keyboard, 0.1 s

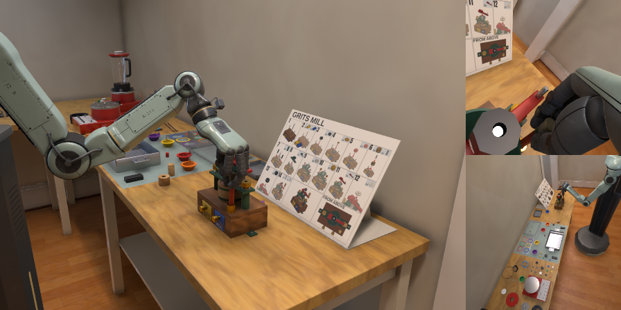R -4 389 926, 1 100 -1, 73 -2 -68, 4, tips 19 43 149, 31 67 151, 8 66 150, -13 52 68. Base. Camera 1327, 0 33 94, 100 0 0

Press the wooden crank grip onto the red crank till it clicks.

> x4
